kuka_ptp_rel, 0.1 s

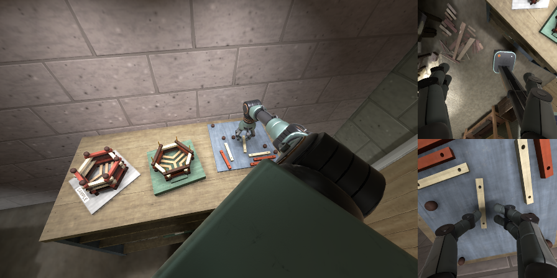R joints 12 48 51 49 -76 -70, 400 -642 942, 0 0 -100, 75 66 1, 21, tips 0 -19 146, 12 19 147, -12 19 147. L joints 5 146 117 -35 73 -75, 379 351 1441, 0 0 -100, 0 -100 0, 126, tips 0 75 145, 12 -74 147, -12 -74 147. Torso joints 925. Base. Head -45 50. Camera 107 -56 1683, 45 -45 -77, -71 -71 0

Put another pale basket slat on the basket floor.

R: PTP_REL {A1 0.67, A2 -0.25, A3 -1.69, A4 -0.20, A5 0.69, A6 -1.09}
R: GRIP(21.2)
L: PTP_REL {A1 0.08, A2 -0.02, A3 0.06, A4 -0.02, A5 0.02, A6 0.04}
